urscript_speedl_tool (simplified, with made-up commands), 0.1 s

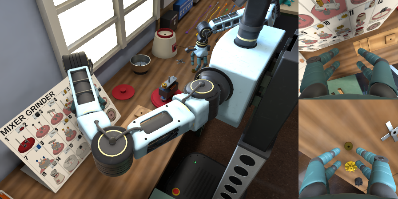R 277 772 1056, 0 100 0, -27 0 96, 36, tips 19 -26 131, 19 26 131, -19 26 131, -19 -26 131. L -216 614 546, 1 100 0, 76 0 65, 43, tips 19 30 131, 19 -30 131, -19 -29 131, -19 30 131. Base. Camera 815, 0 70 71, 100 0 0

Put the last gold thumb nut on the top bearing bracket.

right: speedl(in_tool([0.002, 0.001, 0.057, 0.00, 0.00, 0.00]), a=5)
right: rq_move(172)
right: set_thumb([0.000, 0.000, 0.000])
right: set_index([0.000, 0.000, 0.000])
right: set_middle([0.000, 0.000, 0.000])
right: set_ring([0.000, 0.000, 0.000])
left: speedl(in_tool([0.000, 0.000, 0.000, 0.00, 0.00, 0.00]), a=5)
left: rq_move(156)
left: set_thumb([0.000, 0.000, 0.000])
left: set_index([0.000, 0.000, 0.000])
left: set_middle([0.000, 0.000, 0.000])
left: set_ring([0.000, 0.000, 0.000])
set_base([0.000, 0.000, 0.00])
